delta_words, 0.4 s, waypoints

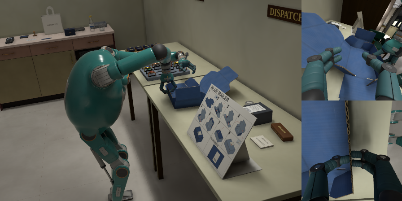R 49 835 1939, 3 100 0, -99 3 -12, 0, tips 0 -11 129, 12 4 129, -12 4 129. L 207 734 2075, 17 20 -96, -95 -22 -22, 50, tips 0 34 145, 12 -33 147, -12 -33 146. Base. Camera 879, -4 41 91, 100 9 0

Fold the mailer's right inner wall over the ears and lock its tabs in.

R right 1 down 4 near 2 tipaway 0t500518487i500487493m500488493 L right 20 down 38 near 33 tipleft 1 open 12t500506500i500494500m500494500 B500500500
